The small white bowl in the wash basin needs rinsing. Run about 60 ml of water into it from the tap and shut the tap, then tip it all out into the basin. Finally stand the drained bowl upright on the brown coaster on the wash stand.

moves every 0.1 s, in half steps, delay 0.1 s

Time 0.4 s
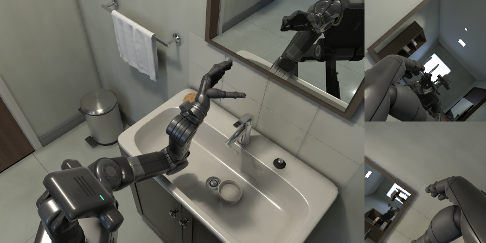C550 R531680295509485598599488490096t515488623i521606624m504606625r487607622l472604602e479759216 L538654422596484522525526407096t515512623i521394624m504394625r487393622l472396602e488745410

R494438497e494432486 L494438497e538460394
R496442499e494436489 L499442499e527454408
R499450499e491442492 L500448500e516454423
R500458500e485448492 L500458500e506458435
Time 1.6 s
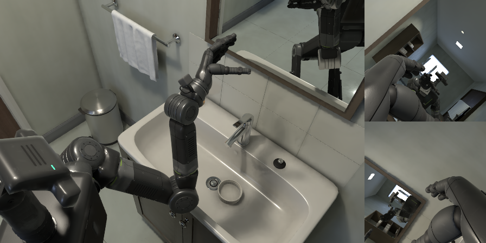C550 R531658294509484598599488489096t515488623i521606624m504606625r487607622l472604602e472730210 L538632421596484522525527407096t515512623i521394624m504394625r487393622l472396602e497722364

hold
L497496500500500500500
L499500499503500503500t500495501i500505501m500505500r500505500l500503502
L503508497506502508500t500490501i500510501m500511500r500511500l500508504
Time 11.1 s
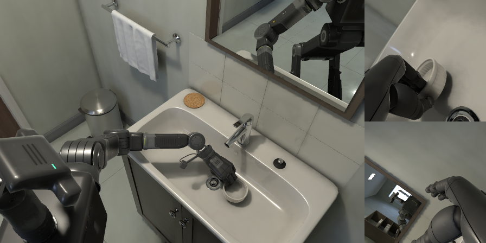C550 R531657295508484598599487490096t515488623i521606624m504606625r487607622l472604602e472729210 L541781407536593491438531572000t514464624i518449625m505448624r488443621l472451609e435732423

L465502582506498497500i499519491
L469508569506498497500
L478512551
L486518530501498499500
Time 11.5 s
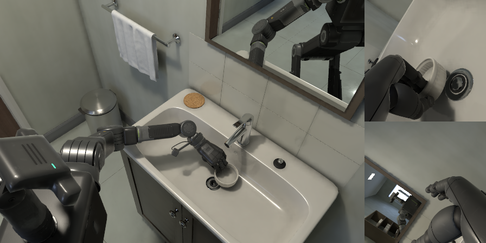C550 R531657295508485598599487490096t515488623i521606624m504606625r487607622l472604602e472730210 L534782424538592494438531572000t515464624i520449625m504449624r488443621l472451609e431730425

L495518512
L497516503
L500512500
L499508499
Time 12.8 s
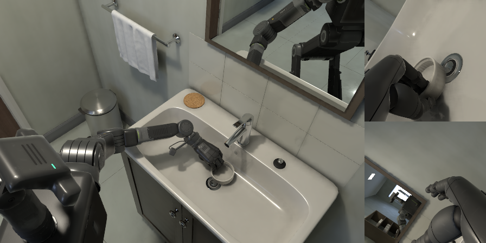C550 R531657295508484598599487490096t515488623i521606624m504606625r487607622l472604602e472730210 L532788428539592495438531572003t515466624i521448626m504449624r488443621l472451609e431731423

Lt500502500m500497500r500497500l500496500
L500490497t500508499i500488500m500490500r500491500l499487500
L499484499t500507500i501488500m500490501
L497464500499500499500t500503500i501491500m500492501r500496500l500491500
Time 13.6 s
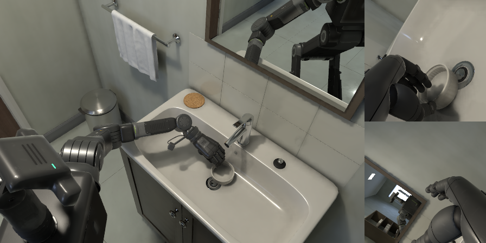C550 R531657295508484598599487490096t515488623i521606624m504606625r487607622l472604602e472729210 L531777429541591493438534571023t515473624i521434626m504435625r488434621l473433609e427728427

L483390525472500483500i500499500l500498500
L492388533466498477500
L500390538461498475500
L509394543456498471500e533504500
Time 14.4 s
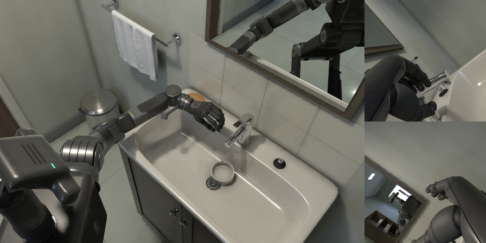C550 R531658295508485598599487489096t515488623i521606624m504606625r487607622l472604602e472730210 L532734441567560456456579542026t515474624i521433626m504433625r488433621l472430609e431726428

L535438489475500483500
L526458483484500488500
L518474486490498493500
L510486492
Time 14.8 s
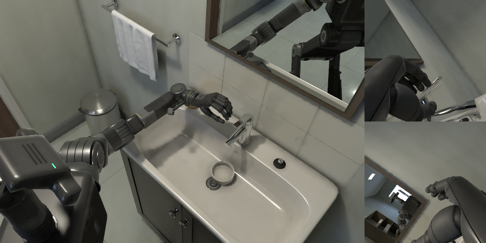C550 R531657295508484598599487489096t515488623i521606624m504606625r487607622l472604602e472730210 L538721440573543447466590526026t515474624i521433626m504433625r488433621l472430609e439727426

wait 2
L500498497
hold
L501498496
L505496494
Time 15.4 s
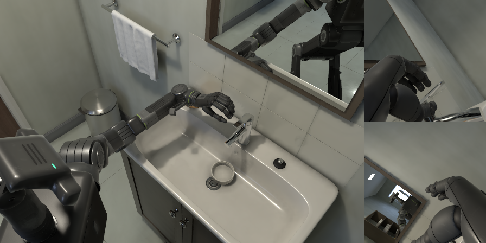C550 R531657295508484598599487490096t515488623i521606624m504606625r487607622l472604602e472730210 L540719439574540446467591524026t515474624i521433626m504433625r488433621l472430609e440728425

L514496488
L522494482
L529492477
L531492475
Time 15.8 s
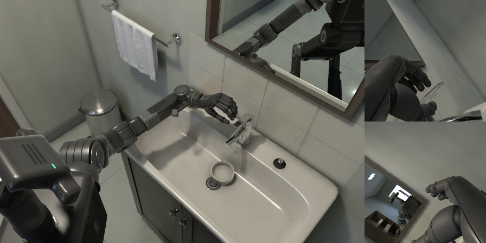C550 R531657295508484598599487489096t515488623i521606624m504606625r487607622l472604602e472730210 L543719437574540446467591524026t515474624i521433626m504433625r488433621l472430609e441728425

L531494475e515498498
L526496478
L518494486
L511496491
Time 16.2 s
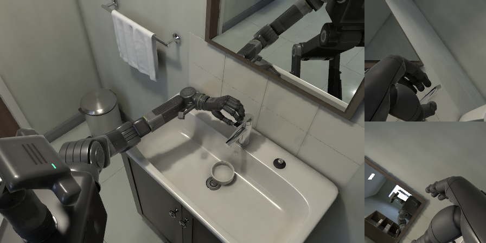C550 R531657295508484598599487489096t515488623i521606624m504606625r487607622l472604602e472729210 L548718433574541446467591524026t515474624i521433626m504433625r488433621l472430609e444728424

L505498494
hold
hold
Lt500497500i500503500m500502500r500502500l500503500
Lt500495500i500505500m500505500r500504500l500505500
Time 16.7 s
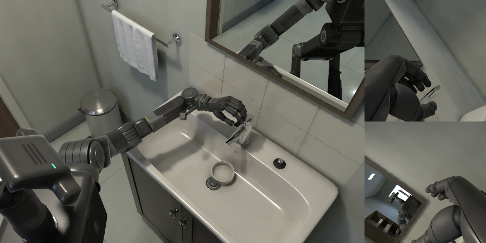C550 R531658295508484598599487490096t515488623i521606624m504606625r487607622l472604602e472729210 L550718432574541446467591524026t515474624i521433626m504433625r488433621l472430609e445728424

Li500506500r500504500l500505500
Lt500496500i500506500m500505500r500504500l500505500
Lt500496500i500506500m500505500r500504500l500505500
Li500506500m500505500r500504500l500505500
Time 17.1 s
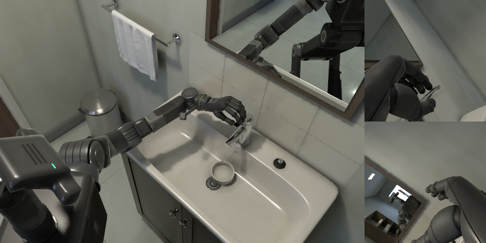C550 R531658295508484598599487490096t515488623i521606624m504606625r487607622l472604602e472729210 L550718432574541446467591524013t515468624i521441626m504440625r488439621l472438609e445728424

Lt500501500i500506500m500505500r500504500l500505500
Li500504500m500505500r500504500l500505500
L500498497i500501499m500505500r500504500l500505500
Lm500505500r500505500l500505500
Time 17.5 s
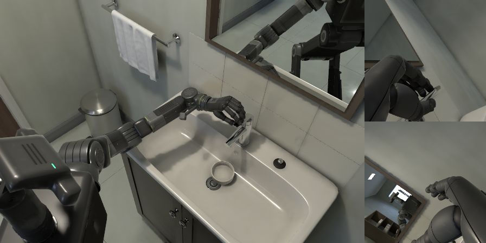C550 R531657295508484598599487490096t515488623i521606624m504606625r487607622l472604602e472729210 L550718432574540446467591524009t515469624i521444626m504445625r488443621l472443609e445728424

Lt501495499i500506498m500500499r500508500l500506500
Lt501490498i500509498m500500499
Lt501485496i499511497m500502498
Li499511496
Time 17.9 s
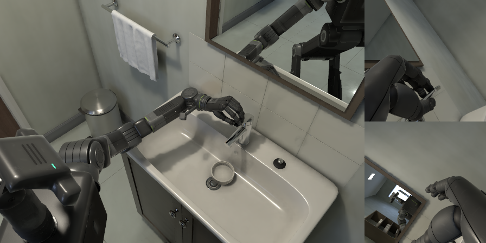C550 R531657295508485598599487490096t515488623i521606624m504606625r487607622l472604602e472729210 L550718432574540446467592524006t515466624i521445626m504447624r488451622l472450609e445728424

Lt501486496i499512496m500503499r500502499l501501500
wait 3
L503492500493500507500
L504486501487500515500
L507480504484500518500t500488496i498510496m500501500
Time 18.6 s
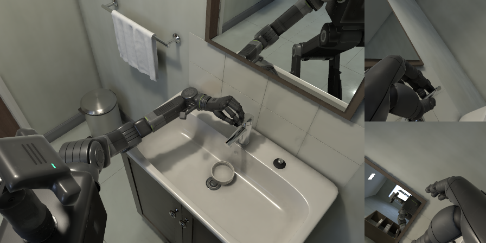C550 R531657295508484598599487490096t515488623i521606624m504606625r487607622l472604602e472729210 L550717433573541445465591521005t515467625i522447626m504448624r488451621l473451609e445728424

L507480504485500516500t500489497i499509497m500499500r500501500
L506486503491500510500i499508497
hold
Lt501486496m500502500
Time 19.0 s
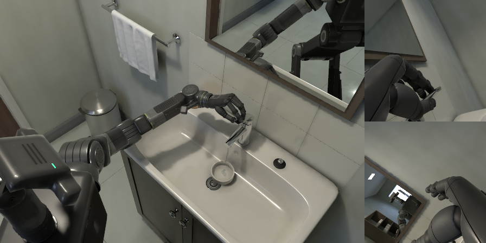C550 R531657295508484598599487490096t515488623i521606624m504606625r487607622l472604602e472729210 L551715433569542441456589513006t515468625i521447626m504447624r488452622l473451609e445726426

L500496497501500501500t501485495i499509496m500502499
Lt501483495i499510496
Lt501484495
hold
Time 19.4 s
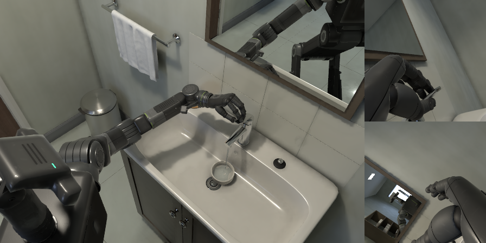C550 R531658295508485598599487490096t515488623i521606624m504606625r487607622l472604602e472729210 L551715433569543441456589513005t515468625i521447626m504448624r488452622l473451609e445726426

hold
hold
hold
hold
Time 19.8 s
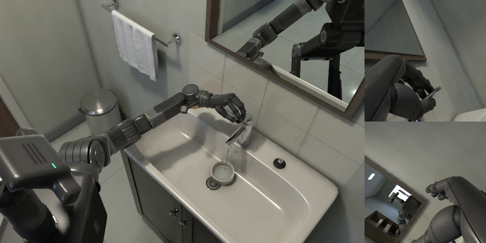C550 R531657295508484598599487490096t515488623i521606624m504606625r487607622l472604602e472729210 L551715433569543441456589513005t515468625i521447626m504448624r488452622l473451609e445726426

hold
hold
hold
hold
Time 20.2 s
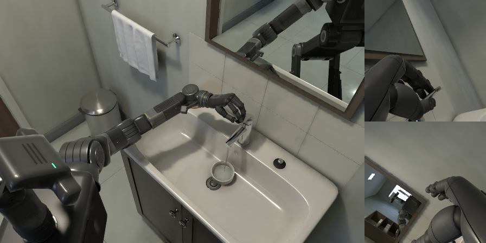C550 R531657295508484598599487490096t515488623i521606624m504606625r487607622l472604602e472729210 L551715433569543441456589513005t515468625i521447626m504448624r488452622l473451609e445726426

hold
hold
hold
hold
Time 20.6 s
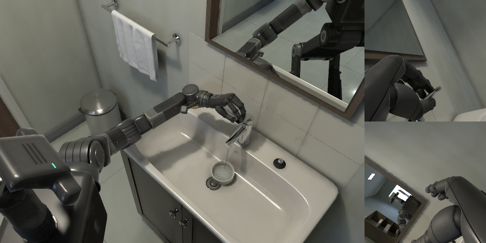C550 R531658295508485598599487490096t515488623i521606624m504606625r487607622l472604602e472729210 L551715433569543441456589513005t515468625i521447626m504448624r488452622l473451609e445726426

hold
hold
hold
Lt500484495i499511496m500500501
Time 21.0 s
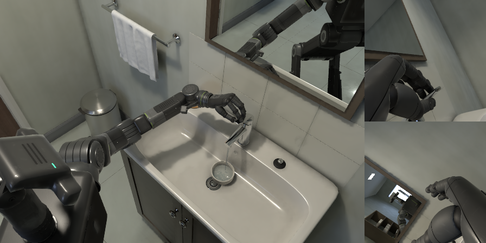C550 R531658295508485598599487490096t515488623i521606624m504606625r487607622l472604602e472729210 L551715433569543441456589513005t515468625i521447626m504448624r488452622l473451609e445726426

hold
hold
hold
hold
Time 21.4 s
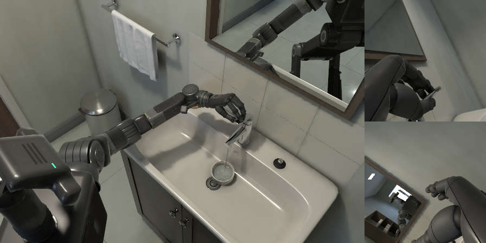C550 R531657295508484598599487490096t515488623i521606624m504606625r487607622l472604602e472729210 L551715433569543441456589513006t515468625i521447626m504448625r488452622l473451609e445726426

hold
hold
L498502496505500494500
L495508493514500488500
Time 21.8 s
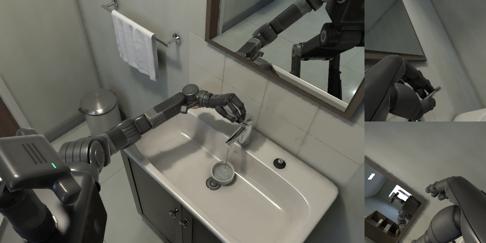C550 R531657295508484598599487490096t515488623i521606624m504606625r487607622l472604602e472729210 L551715433569542441456589513006t515468625i521447626m504448625r488452622l473451609e445726426

L492514490518500484500
L492516490519500482500
L495512493515502487500
hold
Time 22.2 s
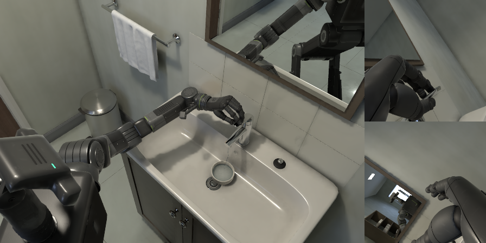C550 R531658295508484598599487489096t515488623i521606624m504606625r487607622l472604602e472729210 L550718432574540446467591523005t515467624i521446626m504448625r487452622l473451609e445728424

Lt500485495i498512495m500502499
L500502497500500500500
hold
hold
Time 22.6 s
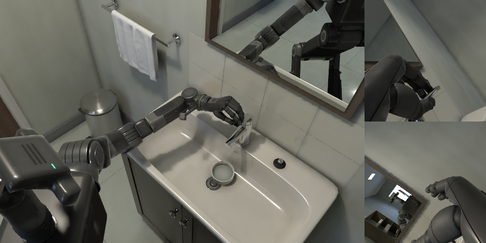C550 R531657295508484598599487490096t515488623i521606624m504606625r487607622l472604602e472729210 L549718432575540446469592524005t515466624i520446626m504448625r487452622l473451609e446729423

Lt500491497i500508497m500501499
L499500499t500499500i500501500m500501500
Lt500501500i500499500m500499500r500499500l500499500
L497500500t500502500i500499500m500499500r500498500l500498500
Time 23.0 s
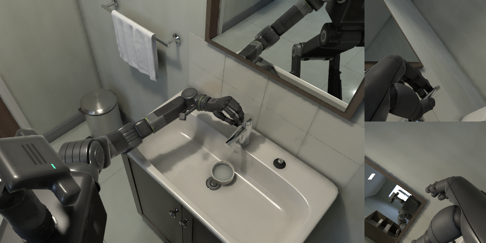C550 R531657295508484598599487490096t515488623i521606624m504606625r487607622l472604602e472729210 L549718432575540446469592524008t514468625i520444627m503447625r487451622l473451609e446729423

Lt500502500i500499500m500498500r500498500l500497500
L497500500t500503500i500499500m500498500r500497500l500497500
L494498503t500506500i500491499m500490500r500490500l500491500
L489498506i500488498m500489500r500484501l499488500
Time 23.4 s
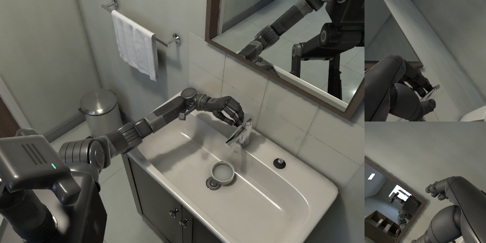C550 R531657295508484598599487490096t515488623i521606624m504606625r487607622l472604602e472729210 L549718433574540446468592524013t514470624i520441627m503444626r487448622l473447609e446729423

L474500517503500503500t501502500i501491498m501492500r500488500l500491500
L459506527506500505500t501499500i501498499m501498500l500492500
L446522535512500511500i501502500l500494500e457482523
L441540535519500515500i500503501l500496500e452478526
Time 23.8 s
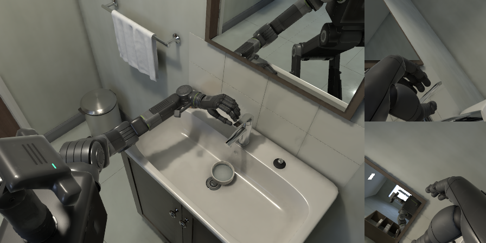C550 R531658295508484598599487490096t515488623i521606624m504606625r487607622l472604602e472729210 L543720437573543448466590527025t515473624i521432625m504434625r487434622l473435609e442728425

L446560521531502520500t500499500
L455576505538502524500i500501500
L468588479544502529500
L480592463545502531500
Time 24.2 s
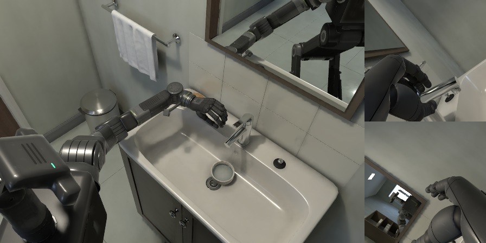C550 R530657295508485598599487490096t515488623i521606624m504606625r487607622l472604602e472729210 L532734441565563459454577545022t515472624i521435626m504435625r487434622l473432609e432725429

L488598451544502529500e461490507
L495600452539502528500e473490505
L502600459534502523500e490496502
L508598467529502519500
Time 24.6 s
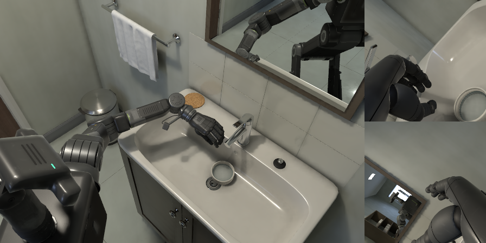C550 R530657295508484598599487489096t515488623i521606624m504606625r487607622l472604602e472730210 L530755433550584479442550564022t515472624i521435625m504435625r487434622l473432609e424723430

L512588475522500515500
L513574482517500511500
L512554487512500508500
L507534490507500504500
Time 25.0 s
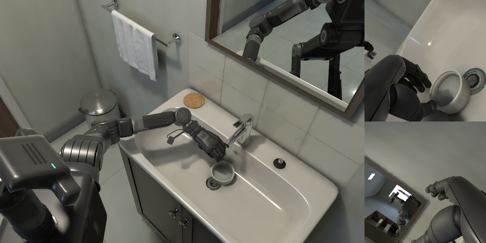C550 R531657295508484598599487490096t515488623i521606624m504606625r487607622l472604602e472729210 L532772429542591492439535571022t515472624i521435625m504435625r487434622l473432609e427725429

L503516494
L500506497501500501500
hold
hold
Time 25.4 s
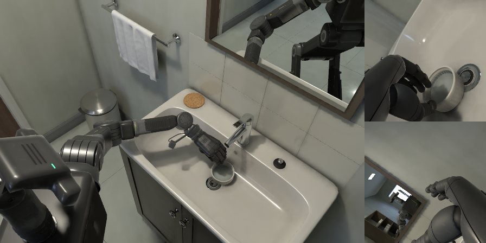C550 R530657295508484598599487490096t515488623i521606624m504606625r487607622l472604602e472729210 L532776429540591494438532572022t515472624i521435625m504435625r487434622l473432609e428726428

L501504499
L499512499
L499526499
L499536499
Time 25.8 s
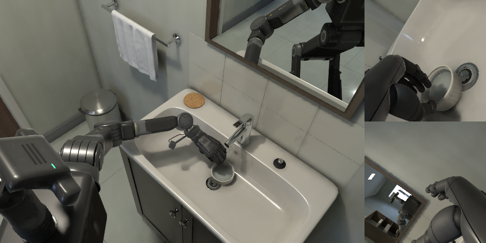C550 R531657295508484598599487490096t515488623i521606624m504606625r487607622l472604602e472729210 L532778429540591494438532572022t515472624i521435625m504435625r487434622l473432609e429727427

L501540499
L499536499
L499526499
L499514499
